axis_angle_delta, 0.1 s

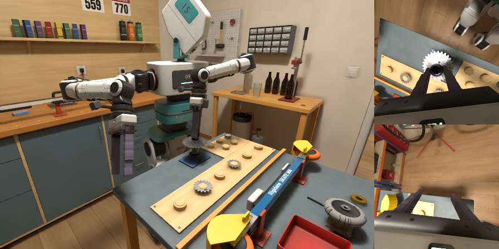R 493 -495 132, 44 -25 -86, -90 -12 -42, 96. L 381 -126 122, 10 -14 -98, -65 74 -18, 42. Base. Camera 1025 -619 481, -77 53 -36, 57 82 0

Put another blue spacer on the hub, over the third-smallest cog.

right position: 0.0 0.0 0.0
left position: 0.1 -0.1 -0.2; rotation: 0.90 0.43 -0.04 0.8; gripper: 3.3
